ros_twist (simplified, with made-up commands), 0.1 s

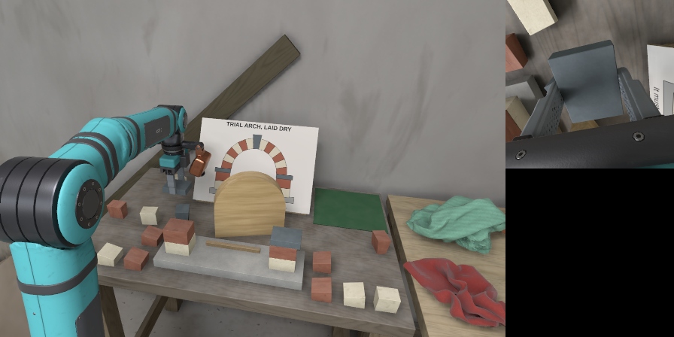R 696 -96 124, 0 0 -100, 96 -28 0, 57. Base. Camera -253 -265 696, 88 -7 -48, -7 -100 2

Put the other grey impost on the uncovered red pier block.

twist: {linear: {x: -0.201, y: -0.024, z: 0.137}, angular: {x: 0.01, y: -0.01, z: 0.04}}
gripper: {position: 0.049}
cmd_vel: {linear: {x: 0.000, y: 0.000}, angular: {z: 0.00}}
